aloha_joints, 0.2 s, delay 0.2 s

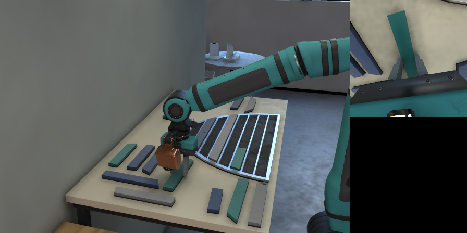R joints -12 -7 122 0 65 -82, 541 101 820, 0 0 -100, -100 -7 0, 32. Camera 70 1096 1449, 41 -84 -37, -90 -44 -1
[-0.208, -0.123, 2.129, -0.004, 1.130, -1.433, 0.29]

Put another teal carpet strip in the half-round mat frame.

[-0.150, -0.170, 2.105, -0.004, 1.203, -1.500, 0.00]
